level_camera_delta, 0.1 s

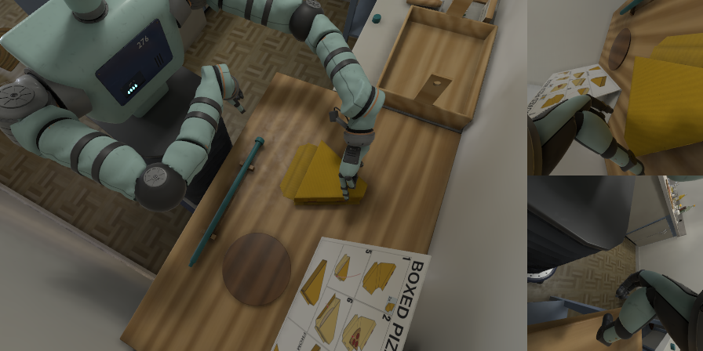R -119 686 506, 38 92 -9, -27 20 94, 38, tips 14 15 91, 14 64 91, 3 67 96. L 178 652 236, 36 92 -19, 46 0 89, 60, tips 13 10 103, 13 -89 104, 6 -36 62. Base. Camera 1548, -7 93 36, 100 8 0

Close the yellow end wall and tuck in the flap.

R499499499500500500506t500500500i499500500m501515502 L500500500500500500499t500500499i500500500m500499499 B500500500
